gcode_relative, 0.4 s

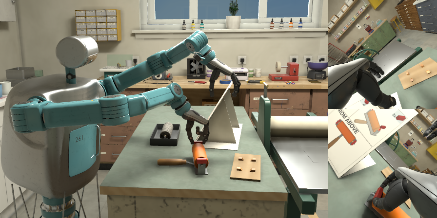R 591 134 67, 0 0 -100, 94 35 0, 17, tips 15 25 124, 16 68 125, 7 44 63. L 677 174 255, 0 0 -100, -95 -32 0, 68, tips 15 -5 125, 21 -88 126, 4 -88 126. Base. Camera 938 -1165 511, -34 91 -23, 94 35 -1

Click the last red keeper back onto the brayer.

T1 G91 G1 X1.0 Y0.1 Z-0.9 A0.0 B0.0 C0.0 S1.4
T2 G91 G1 X0.0 Y0.0 Z0.0 A0.0 B0.0 C0.0 S68.2
